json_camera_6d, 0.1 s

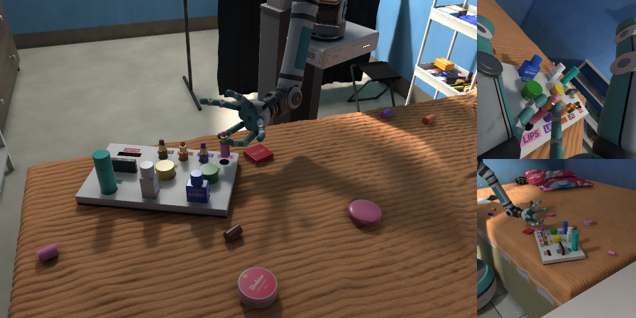R -35 -75 1142, -73 46 -51, -65 -25 72, 158, tips 0 -119 127, 112 -36 129, 69 95 129, -15 21 146, -23 -8 145. Base. Camera 1398, 1 -81 -59
{"arm": {"position": [-0.035, -0.075, 1.142], "rotation": [-0.200, -0.856, -0.477, -0.653, -0.246, 0.716], "gripper": 0.158, "thumb": [0.000, -0.119, 0.127], "index": [0.112, -0.036, 0.129], "middle": [0.069, 0.095, 0.129], "ring": [-0.015, 0.021, 0.146], "little": [-0.023, -0.008, 0.145]}, "base": [0.000, 0.000, 0.000]}

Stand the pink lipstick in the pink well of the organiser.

{"arm": {"position": [-0.036, -0.074, 1.147], "rotation": [-0.195, -0.859, -0.474, -0.651, -0.248, 0.718], "gripper": 0.156, "thumb": [0.000, -0.120, 0.126], "index": [0.112, -0.036, 0.129], "middle": [0.069, 0.095, 0.129], "ring": [-0.017, 0.013, 0.144], "little": [-0.020, -0.001, 0.143]}, "base": [0.000, 0.000, 0.000]}
